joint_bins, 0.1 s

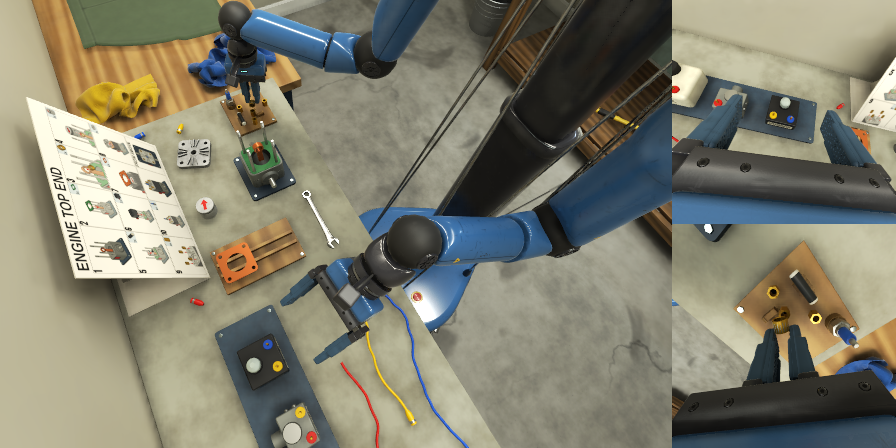R joints 44 10 88 3 -98 76, 388 -497 63, 3 4 -100, 87 -50 1, 15. L joints -15 -6 125 -17 -67 -162, 544 151 250, 81 5 -59, 7 -100 0, 94. Torso joints 824. Base. Camera 560 235 853, -22 -33 -92, -87 48 3

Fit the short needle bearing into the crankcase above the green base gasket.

118 126 136 128 122 125 33 128 128 128 128 128 128 255 128 128 128 128
